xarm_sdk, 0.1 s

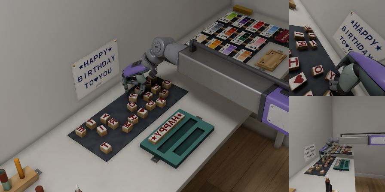R 904 78 851, 0 0 -100, 84 54 0, 17, tips 15 22 122, 15 73 123, 6 36 86, -9 31 78, -18 32 70. Base. Camera 38 776 1743, 58 -51 -64, -67 -74 -2
arm.set_servo_cartesian([904.5, 77.8, 851.2, -180.0, -0.2, 122.5])
arm.set_gripper_position(158)
arm.move_thumb(14.9, 21.9, 122.2)
arm.move_index(15.0, 72.7, 122.9)
arm.move_middle(5.9, 35.8, 86.2)
arm.move_ring(-8.7, 31.3, 78.3)
arm.move_little(-18.0, 32.0, 70.1)
base.move(0.0, 0.0, 0.0)

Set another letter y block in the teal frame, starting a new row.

arm.set_servo_cartesian([904.2, 77.6, 835.6, -180.0, -0.2, 122.5])
arm.set_gripper_position(153)
arm.move_thumb(15.0, 22.0, 122.2)
arm.move_index(14.8, 72.5, 122.9)
arm.move_middle(5.8, 35.8, 86.1)
arm.move_ring(-8.7, 30.9, 76.7)
arm.move_little(-17.6, 32.3, 71.0)
